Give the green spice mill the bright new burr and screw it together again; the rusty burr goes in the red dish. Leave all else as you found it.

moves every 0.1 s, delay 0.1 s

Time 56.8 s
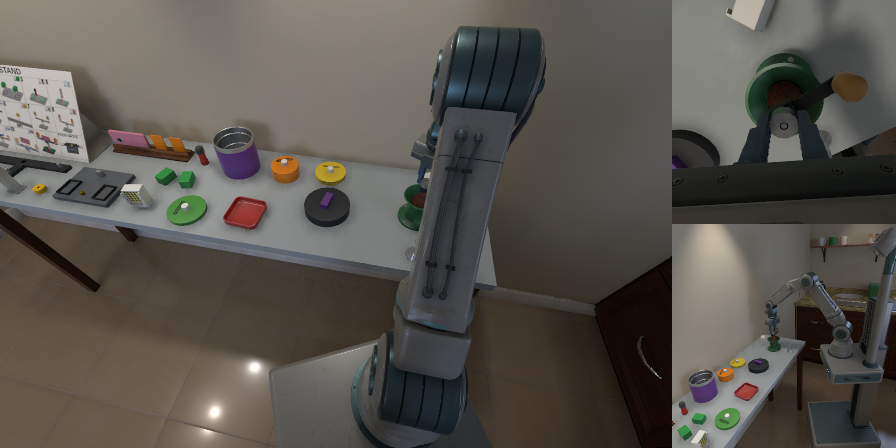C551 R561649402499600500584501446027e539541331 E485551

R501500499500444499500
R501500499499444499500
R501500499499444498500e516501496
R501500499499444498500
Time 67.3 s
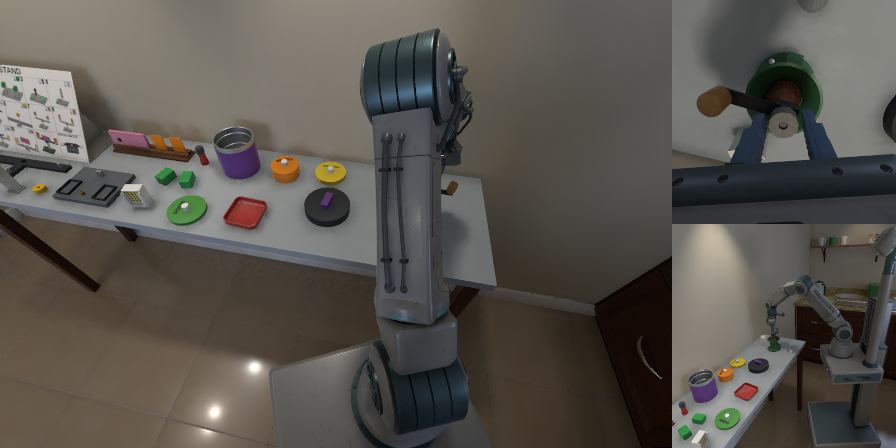C551 R562648401501600500402500481037e521545336 E485551

hold
hold
R500500499500498500500
R500500499500486500500
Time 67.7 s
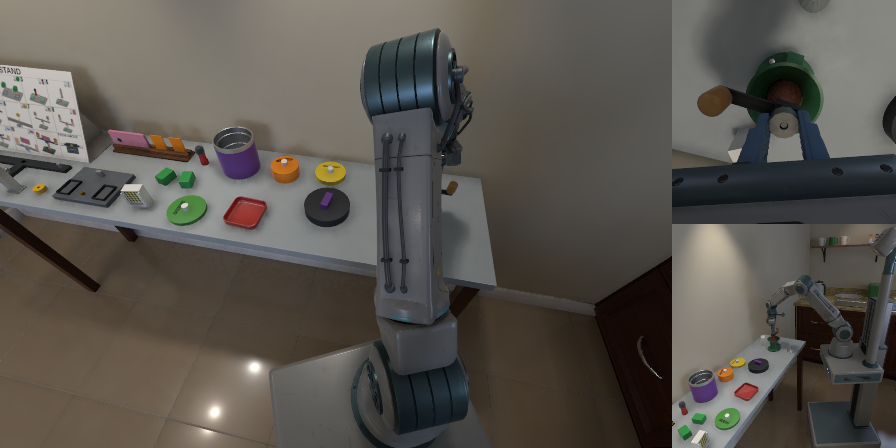C551 R562648402500600500402500481028e521545336 E485551

R500500499500471500500
R500500499500457500500
R500500499500448500500
R500500499500444500500
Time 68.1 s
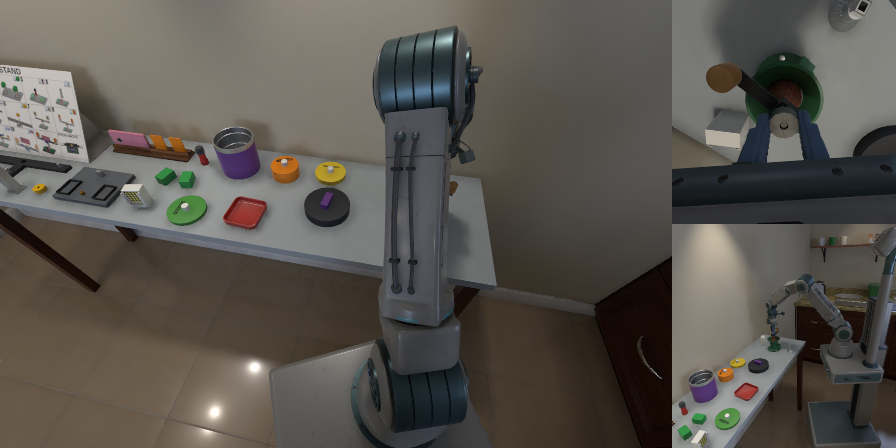C551 R562648401500600500422500437028e524544335 E485551

R500500499500443499500
R500500499500443499500
R500500499500443499500
R500500499499443499500
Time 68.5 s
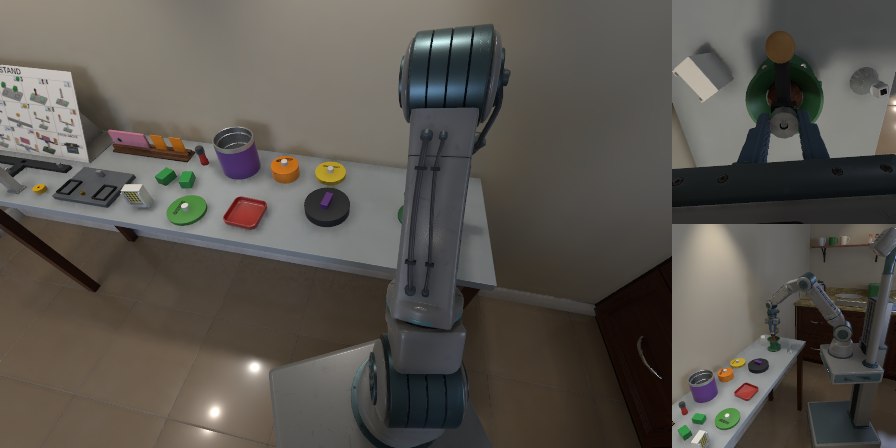C551 R562648402500600500494500400028e531542333 E485551

R500500499499443499500
R500500499499443500500
R500500499499443500500
R501500499499443499500
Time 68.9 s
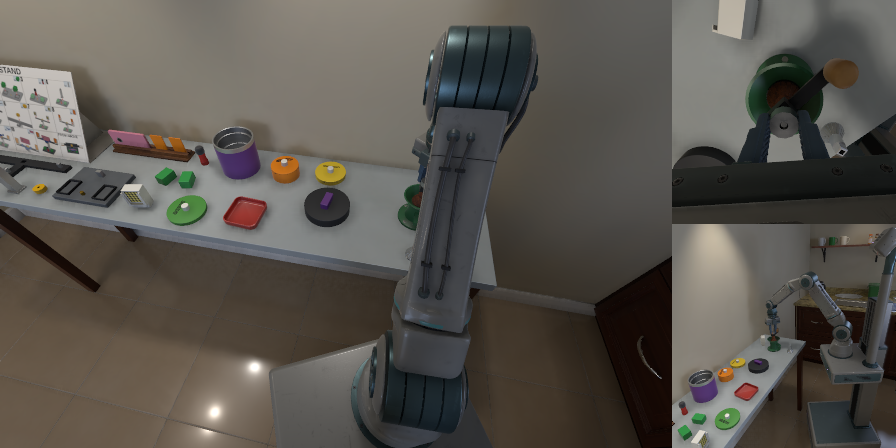C551 R561648402499600500571501429028e537541331 E485551

R501500499499444499500
R501500499499444499500
R501500499499444499500e517501495
R501500499499443499500
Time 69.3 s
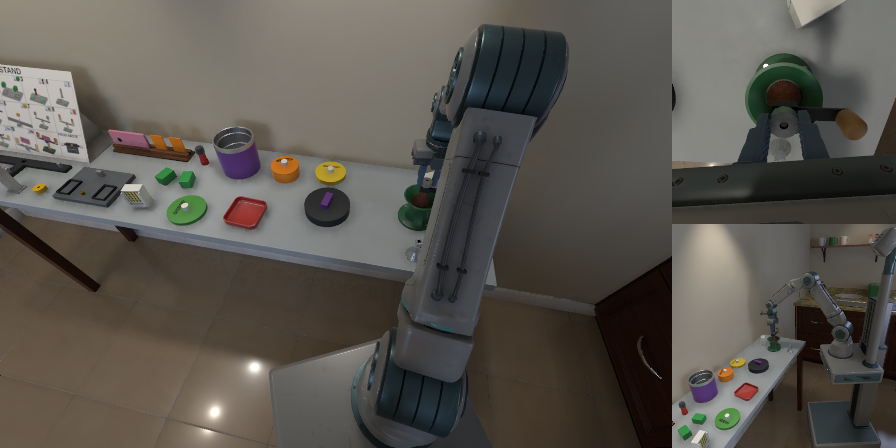C551 R561648401499600500600501505028e543541329 E485551

R501500499499443499500
R501500499500444499500
R501500499500444499500
R501500499499444499500
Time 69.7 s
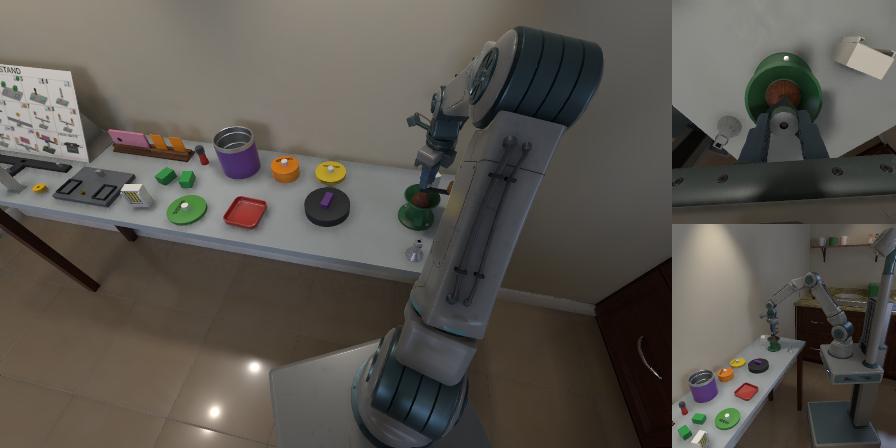C551 R561648401499600500563501578028e550542327 E485551

R501500499499445499500
R501501499500452499500
R501501499500463500510
R501501499499479500500
